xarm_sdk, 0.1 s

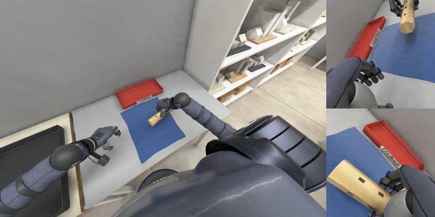R 445 -213 88, 0 0 -100, 96 29 0, 39, tips 16 20 124, 20 73 125, 4 73 125, -13 73 121, -27 70 110. L 400 87 112, 7 -7 -99, -71 69 -10, 50, tips 15 -14 124, 21 -79 125, 4 -80 125, -12 -80 122, -27 -82 109. Base. Head -29 54. Camera 115 -35 651, 52 -28 -81, -48 -88 0
right.set_servo_cartesian([444.6, -213.1, 87.8, 180.0, -0.2, 106.6])
right.set_gripper_position(344)
right.move_thumb(15.6, 19.5, 124.2)
right.move_index(20.4, 73.4, 125.5)
right.move_middle(3.5, 73.3, 125.5)
right.move_ring(-12.7, 73.0, 121.3)
right.move_little(-27.2, 70.3, 109.6)
left.set_servo_cartesian([400.3, 87.0, 112.2, -174.1, -0.1, -134.1])
left.set_gripper_position(444)
left.move_thumb(15.2, -14.3, 124.0)
left.move_index(21.0, -79.1, 125.5)
left.move_middle(4.1, -79.8, 125.1)
left.move_ring(-12.4, -80.0, 121.6)
left.move_little(-27.4, -81.9, 109.3)
base.move(0.0, 0.0, 0.0)
head.move(-28.6, 53.9)

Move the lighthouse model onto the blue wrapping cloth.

right.set_servo_cartesian([447.0, -160.4, 78.8, 180.1, -0.3, 95.9])
right.set_gripper_position(212)
right.move_thumb(13.6, 42.5, 118.2)
right.move_index(21.0, 60.7, 123.4)
right.move_middle(3.9, 65.9, 123.5)
right.move_ring(-12.6, 70.9, 120.8)
right.move_little(-27.6, 69.8, 109.5)
left.set_servo_cartesian([400.6, 87.0, 112.5, -174.1, -0.1, -134.1])
left.set_gripper_position(446)
left.move_thumb(15.3, -14.0, 124.0)
left.move_index(21.0, -79.1, 125.4)
left.move_middle(4.1, -79.4, 124.9)
left.move_ring(-12.5, -80.3, 121.6)
base.move(0.2, 0.0, 0.0)
head.move(-28.7, 53.7)
